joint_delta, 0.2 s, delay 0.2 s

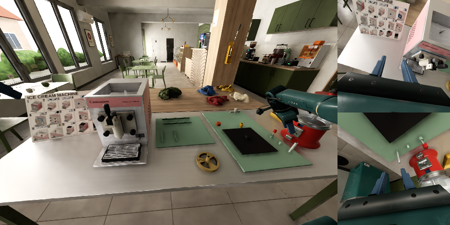R joints 106 60 -126 46 -103 88 -76, 435 -704 177, -28 -50 -82, 87 -49 0, 39. L joints 147 68 -120 100 -86 76 30, 511 380 412, 64 0 -77, 0 -100 0, 43. Torso joints 378. Base. Camera 118 -19 531, 85 -18 -50, -20 -98 0

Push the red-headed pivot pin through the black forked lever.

R500500500501500500501500 L499500500499500499499500 B508456525
